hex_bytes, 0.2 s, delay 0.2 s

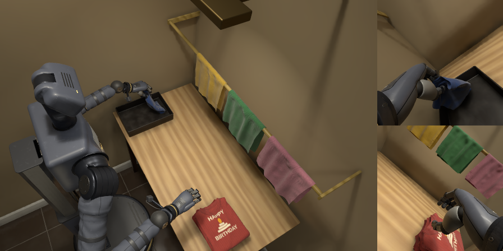R 58 1245 494, 36 87 34, 63 -50 59, 44, tips 15 17 124, 21 76 125, 4 76 125, -13 76 122, -28 79 110. L -196 1290 1168, 33 93 18, -81 38 -45, 0, tips 16 -43 123, 22 -58 126, 4 -58 125, -12 -52 122, -28 -54 109. Base. Camera 2248, 3 81 59, 100 -4 0

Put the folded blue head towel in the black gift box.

8008008008008008008A280080080080080080080080080080080080080080080080389E849800800800FFF800800800800800800800800800800800800800800800800800800
